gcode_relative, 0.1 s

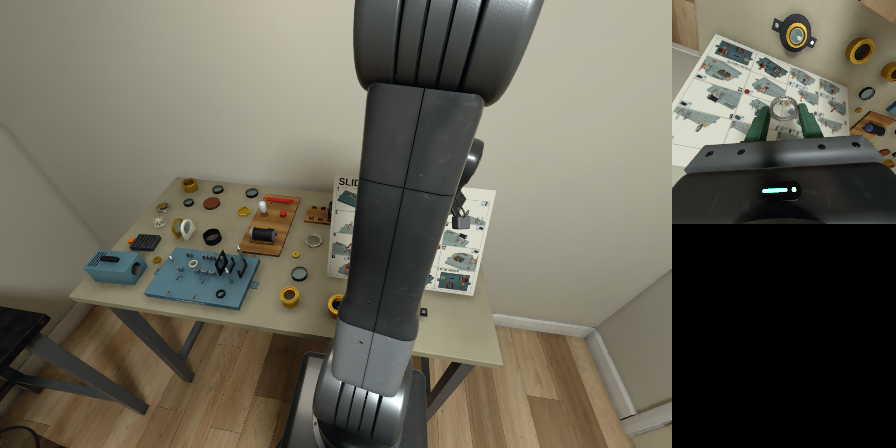R 440 -102 238, 16 8 -98, -45 89 -1, 41. Base. Camera -89 14 751, 70 12 -70, 17 -99 0

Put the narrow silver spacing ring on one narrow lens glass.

G91 G1 X-15.4 Y-0.4 Z-19.3 A0.0 B0.0 C0.0 S31.0
